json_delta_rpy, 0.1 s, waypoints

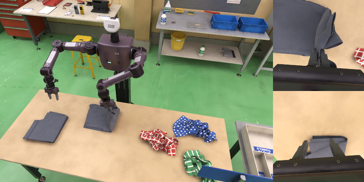R 421 -514 941, 17 0 -98, 1 100 0, 59. L 475 39 969, 0 14 -99, -6 99 14, 8. Base. Camera 1395 432 2217, -69 -12 -72, -19 98 1

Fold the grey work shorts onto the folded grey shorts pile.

{"right": {"position": {"x": 0.0, "y": -2.7, "z": -1.3}, "rotation": {"roll": 0.0, "pitch": 0.1, "yaw": 0.1}}, "left": {"position": {"x": -1.0, "y": -3.3, "z": 0.4}, "rotation": {"roll": -0.1, "pitch": -0.1, "yaw": -0.1}, "grip": 0.06}, "base": {"forward": -1.1, "left": -86.7, "turn_left": -0.2}}
